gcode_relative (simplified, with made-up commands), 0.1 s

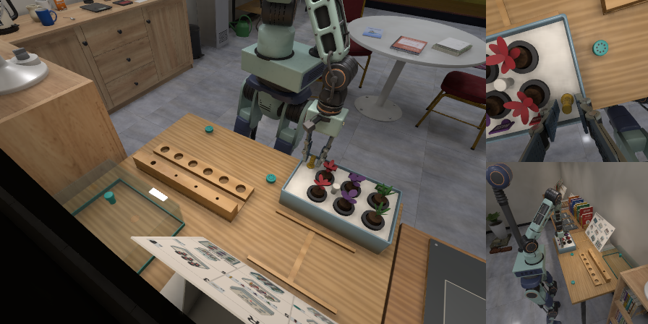R 251 335 103, 0 2 -100, 15 -99 -2, 32. Camera 812 505 644, -53 -43 -73, -65 76 3

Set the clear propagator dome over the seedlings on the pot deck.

G91 G1 X0.1 Y0.0 Z12.0
